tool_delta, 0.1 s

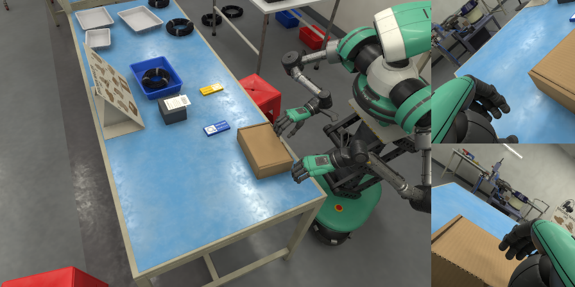R 305 930 850, -44 86 -26, -81 -50 -29, 49, tips 15 13 124, 21 81 125, 4 74 125, -12 81 122, -27 83 110. L 334 904 629, -17 98 10, 98 17 2, 31, tips 14 -24 125, 21 -70 126, 4 -70 125, -13 -70 122, -27 -72 109. Base. Camera 1794, 1 76 65, 100 -1 0

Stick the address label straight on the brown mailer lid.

R451520500509502497486t500507500i500493500m500498500r500490500l500491500 L501500500500499499499t500500500i500500500m500501500r500500500l500501500 B500500500
